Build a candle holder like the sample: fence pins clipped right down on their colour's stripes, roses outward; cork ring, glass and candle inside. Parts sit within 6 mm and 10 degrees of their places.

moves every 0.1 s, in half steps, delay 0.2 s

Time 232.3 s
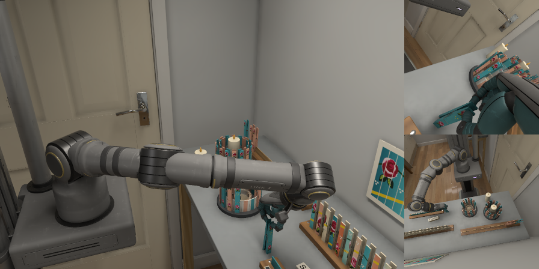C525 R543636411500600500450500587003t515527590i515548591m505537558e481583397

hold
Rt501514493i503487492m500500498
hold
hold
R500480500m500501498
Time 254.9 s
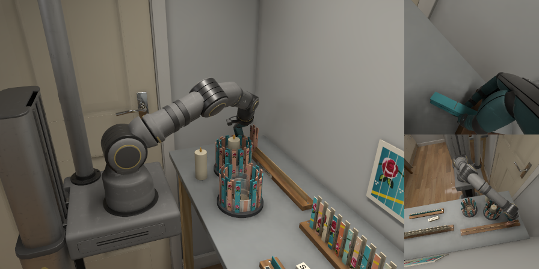C525 R540648546512598484478518596002t513528604i515548605m505536559e507570465

hold
R490494498m500500498
R482488497
R472480497500500498500
R468476498501504494500t503515495m500501498
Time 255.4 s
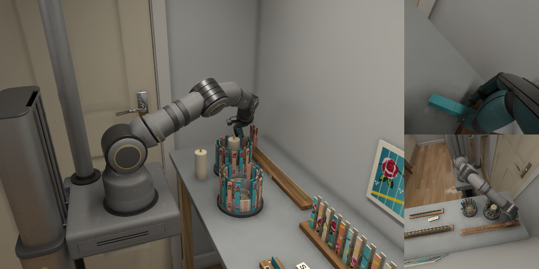C525 R540647546512598484478518596002t512528604i516548605m505537556e507570465

R467470500500516478500
R469468501501528462500
R469464501502538445500
R472460499503544438500e351402560
R476456500503544438500e335428569
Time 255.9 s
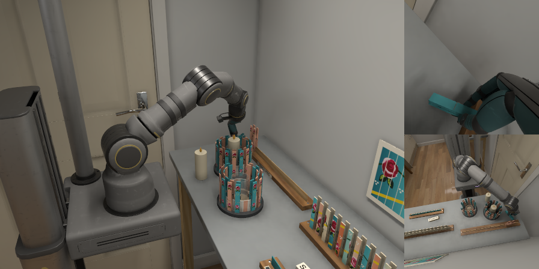C525 R534643546520596483487520597002t513528604i516548605m505538553e501559465

R479456502505542440500t504515495e337458570
R483468505506536446500
R485484505503534450500
R485502503502536445500
R485514505503542438500
